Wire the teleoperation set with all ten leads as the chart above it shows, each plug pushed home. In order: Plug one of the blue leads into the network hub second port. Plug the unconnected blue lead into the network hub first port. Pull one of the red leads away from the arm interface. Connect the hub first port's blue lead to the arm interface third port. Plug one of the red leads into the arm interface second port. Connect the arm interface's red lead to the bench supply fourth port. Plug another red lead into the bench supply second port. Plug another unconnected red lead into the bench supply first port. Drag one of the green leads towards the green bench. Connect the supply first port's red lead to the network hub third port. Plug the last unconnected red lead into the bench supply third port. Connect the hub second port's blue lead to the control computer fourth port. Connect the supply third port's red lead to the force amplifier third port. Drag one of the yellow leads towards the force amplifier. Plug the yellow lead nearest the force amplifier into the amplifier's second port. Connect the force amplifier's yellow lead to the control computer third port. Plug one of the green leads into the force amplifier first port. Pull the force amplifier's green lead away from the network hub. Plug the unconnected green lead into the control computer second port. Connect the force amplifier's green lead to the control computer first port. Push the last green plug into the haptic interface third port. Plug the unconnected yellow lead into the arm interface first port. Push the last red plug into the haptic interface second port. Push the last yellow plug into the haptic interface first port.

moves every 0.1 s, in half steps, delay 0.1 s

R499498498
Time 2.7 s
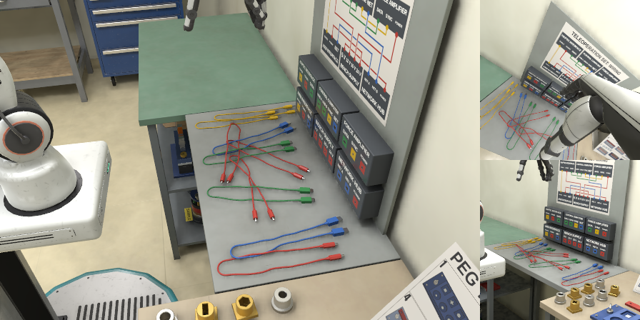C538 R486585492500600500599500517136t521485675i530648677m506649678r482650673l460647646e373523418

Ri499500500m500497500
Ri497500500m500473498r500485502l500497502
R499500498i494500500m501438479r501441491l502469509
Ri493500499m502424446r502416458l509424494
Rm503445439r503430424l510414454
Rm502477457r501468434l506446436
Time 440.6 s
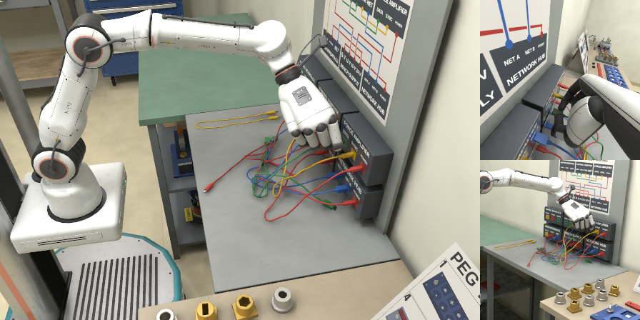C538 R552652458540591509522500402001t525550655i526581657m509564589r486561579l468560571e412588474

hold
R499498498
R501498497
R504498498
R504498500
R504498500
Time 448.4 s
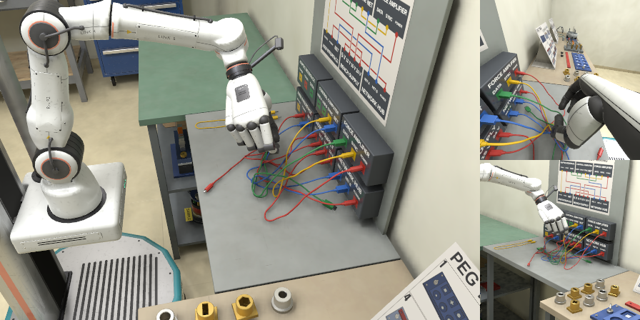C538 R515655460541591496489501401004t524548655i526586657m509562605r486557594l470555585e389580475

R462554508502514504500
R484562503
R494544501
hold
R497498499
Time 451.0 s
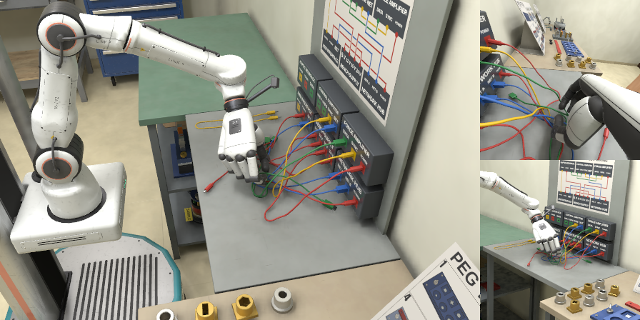C538 R511680461539592492478500402003t524549655i526585657m509562606r486557594l470556585e397582477

Rt500503500i501495500
Rt500502500i501495500
Rt500503500i501495500
Rt500503500i500495500
Rt500504500i500494499
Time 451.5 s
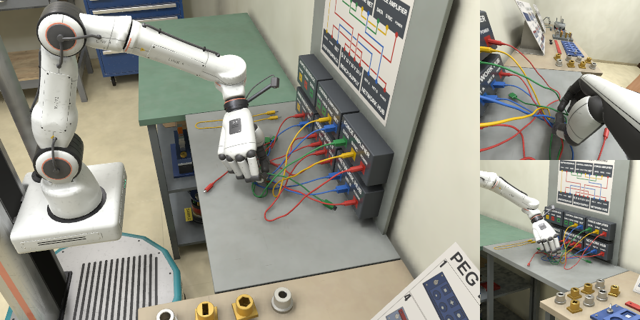C538 R511680461539592492478500402000t525555655i527578657m509562605r486557594l470556585e397582477

Rt500505499
Rt500503498i500497498
Rt501507496i502493496m500500497r500500497l501500498
Rt501510494i502489494m500499495r500500496l501500496
Rt501512494i502488493r500500496
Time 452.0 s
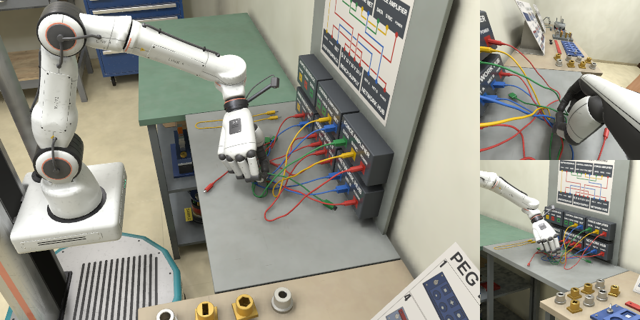C538 R511680461539592492478500402000t525557655i527575657m509562604r486557592l470556583e397582477

Rm500500495r500500496l501501496
Rm500500495r500500496l501501496
Rt501510495r500501496
Rm500500496r500501496l500501497
Rm500500496r500501496l500501497
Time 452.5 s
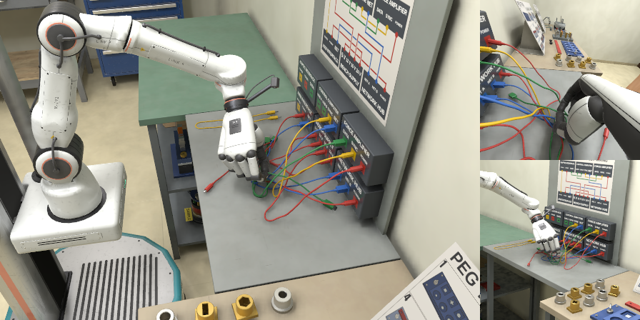C538 R511680461539592492478500402000t525558654i527574656m509561596r486557586l470557577e397582477

Ri502490495m500500496r499501496l500501497
Rm500501496r499501497l500501497
Rr499501497
Rm500502498r500502498l500501498
Rm500502498
R498492501r500502499
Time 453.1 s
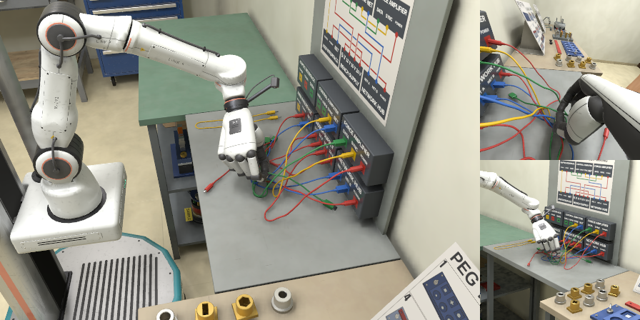C538 R511680461539592492478500402000t525558654i527574657m509563590r486559580l469559573e397582477

R498480501
R497472499
R499470498
R499468498
R502466499
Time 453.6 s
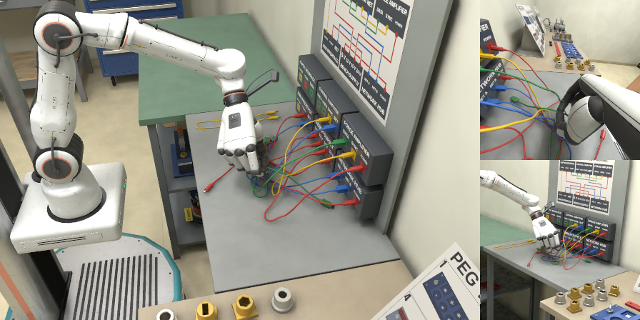C538 R511675461539592492478501402000t525558654i527574657m509564589r486561579l469559572e395581477

R504464498
R504458498
R504456500
R506454499
R506454499
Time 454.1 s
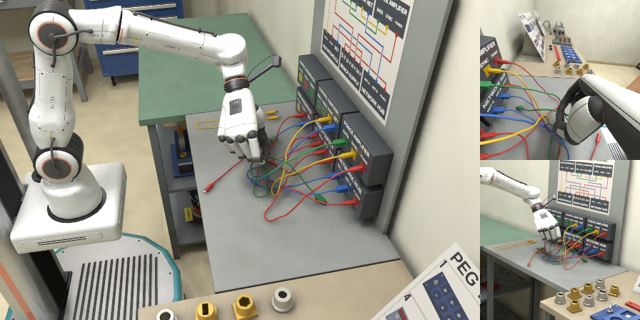C538 R512664461539592492478501402000t525558654i527574657m509564589r486561579l469559572e393580476

R506454498
R506454499
R506456499
R506456499
R506456498
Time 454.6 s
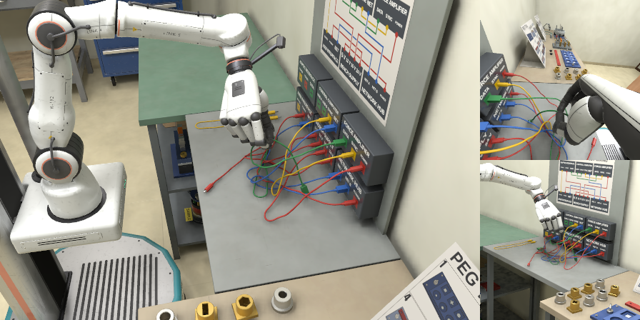C538 R514652461538592492478501402000t525558654i527573657m509564589r486561579l469559572e392580476

R504466498
R500482500
hold
hold
R499500498
